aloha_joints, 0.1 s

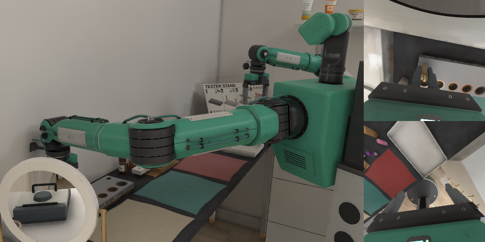R joints 107 37 -85 113 -71 98 -103, 485 -124 266, 0 0 -100, 0 -100 0, 110. L joints 80 96 -88 80 92 -83 13, 403 768 67, 1 1 -100, 48 -88 0, 15. Torso joints 535. Base. Camera -581 1009 567, 79 -55 -26, -56 -83 3
[1.403, 1.667, -1.528, 1.400, 1.605, -1.443, 0.230, 0.14, 1.875, 0.649, -1.491, 1.967, -1.242, 1.716, -1.790, 1.00, 0.535, 0.000, 0.000, 0.000]

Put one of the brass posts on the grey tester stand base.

[1.389, 1.659, -1.546, 1.391, 1.615, -1.418, 0.226, 0.00, 1.876, 0.644, -1.491, 1.961, -1.242, 1.717, -1.790, 1.00, 0.534, 0.000, 0.000, 0.000]
